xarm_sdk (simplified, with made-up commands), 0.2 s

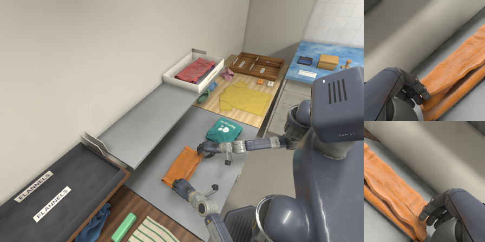R 476 -122 37, 43 11 -90, 87 23 45, 33, tips 15 23 125, 21 71 125, 4 71 125, -13 72 122, -28 74 109. L 477 118 36, 43 -12 -90, -87 23 -44, 33, tips 15 -23 125, 21 -71 125, 4 -71 125, -12 -71 122, -27 -73 109. Base. Camera 186 433 978, 43 -56 -71, -84 -54 -8
right.set_servo_cartesian([476.4, -121.7, 36.6, 153.5, 0.1, 104.7])
right.set_gripper_position(296)
right.move_thumb(14.7, 22.8, 124.6)
right.move_index(21.2, 71.2, 125.3)
right.move_middle(3.7, 71.3, 125.1)
right.move_ring(-12.6, 71.7, 121.7)
right.move_little(-27.7, 73.5, 109.3)
left.set_servo_cartesian([477.1, 117.6, 36.4, -153.6, 0.0, -105.0])
left.set_gripper_position(292)
left.move_thumb(14.6, -22.9, 124.6)
left.move_index(21.2, -70.5, 125.5)
left.move_middle(3.7, -71.1, 125.5)
left.move_ring(-12.3, -71.2, 121.5)
left.move_little(-27.4, -73.2, 109.4)
base.move(0.0, 0.0, 0.0)

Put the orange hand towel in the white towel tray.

right.set_servo_cartesian([464.5, -121.3, 37.8, 155.8, -0.2, 104.7])
right.set_gripper_position(354)
right.move_thumb(14.7, 18.9, 124.5)
right.move_index(21.2, 74.0, 125.3)
right.move_middle(3.7, 74.0, 125.0)
right.move_ring(-12.6, 75.4, 121.7)
right.move_little(-27.7, 77.3, 109.3)
left.set_servo_cartesian([465.0, 116.8, 37.6, -155.8, -0.2, -105.0])
left.set_gripper_position(344)
left.move_thumb(14.6, -19.3, 124.6)
left.move_index(21.2, -74.0, 125.5)
left.move_middle(3.7, -73.1, 125.5)
left.move_ring(-12.3, -74.9, 121.5)
left.move_little(-27.6, -76.8, 109.4)
base.move(0.1, 0.0, 0.0)
